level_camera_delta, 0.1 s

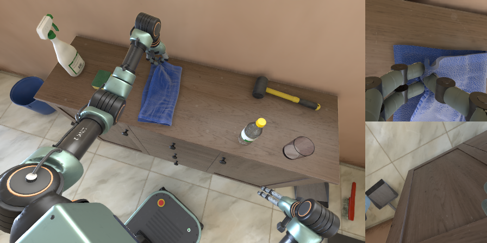R 361 783 -17, 6 99 11, -76 -3 65, 126, tips 0 -75 146, 12 74 147, -12 74 147. L -116 703 602, 3 98 18, 99 0 -17, 0, tips 0 6 143, 12 -9 146, -12 -9 145. Camera 782, -1 92 39, 100 1 0

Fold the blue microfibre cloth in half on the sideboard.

R500500500 L497503501499500500500t500484491i500515494m500514494
